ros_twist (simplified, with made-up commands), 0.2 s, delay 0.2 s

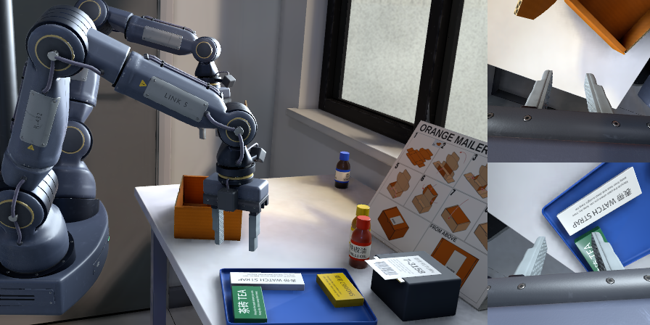R 467 -277 897, 6 4 -100, 89 -46 3, 58. L 425 250 974, 9 -7 -99, -84 -54 -3, 41. Base. Camera 389 -1244 1328, 8 96 -28, 100 -7 5

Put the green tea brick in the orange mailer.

right_twist: {linear: {x: 0.043, y: -0.173, z: -0.069}, angular: {x: -0.10, y: 0.11, z: 0.88}}
right_gripper: {position: 0.064}
left_twist: {linear: {x: -0.002, y: -0.001, z: 0.000}, angular: {x: 0.00, y: 0.00, z: 0.00}}
left_gripper: {position: 0.044}
cmd_vel: {linear: {x: 0.000, y: 0.000}, angular: {z: 0.00}}
